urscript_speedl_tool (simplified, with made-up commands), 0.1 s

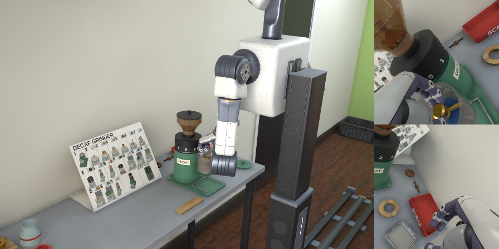R 257 670 2018, 0 100 0, -100 0 8, 26, tips 15 26 124, 24 67 125, 7 67 125, -10 40 66, -21 39 60. L 122 793 1681, -1 100 0, 83 0 -56, 19, tips 16 -30 124, 24 -63 125, 6 -64 125, -10 -40 61, -21 -40 55. Base. Camera 961, 1 36 93, 100 -3 0

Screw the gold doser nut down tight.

right: speedl(in_tool([0.000, 0.000, 0.000, 0.00, 0.00, 0.00]), a=5)
right: rq_move(184)
right: set_thumb([0.000, 0.000, 0.000])
right: set_index([0.000, 0.000, 0.000])
right: set_middle([0.000, 0.000, 0.000])
right: set_ring([0.000, 0.000, 0.000])
right: set_little([0.000, 0.000, 0.000])
left: speedl(in_tool([0.004, 0.000, 0.004, 0.15, -0.04, 1.97]), a=5)
left: rq_move(245)
left: set_thumb([0.000, 0.000, 0.000])
left: set_index([0.000, 0.000, 0.000])
left: set_middle([0.000, 0.000, 0.000])
left: set_ring([0.000, 0.000, 0.000])
left: set_little([0.000, 0.000, 0.000])
set_base([0.000, 0.000, 0.00])
